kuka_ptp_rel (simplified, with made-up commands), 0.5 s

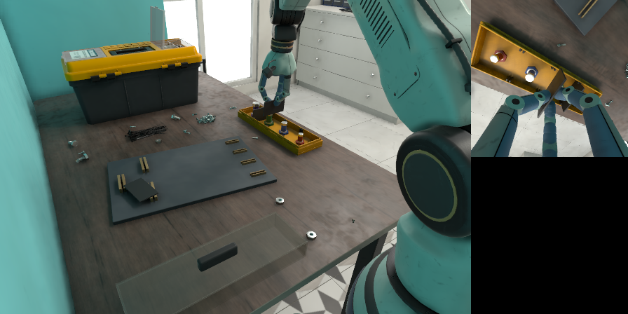R joints 56 36 80 14 54 -29, 331 -486 106, 7 -4 -100, 83 -55 8, 7, tips 0 -6 146, 12 8 147, -12 8 147. Torso joints 161. Base. Camera 91 358 453, 34 -78 -53, -92 -40 -1

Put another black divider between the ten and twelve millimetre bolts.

PTP_REL {A1 0.43, A2 2.60, A3 -0.41, A4 0.07, A5 -1.97, A6 0.84}
GRIP(0.0)
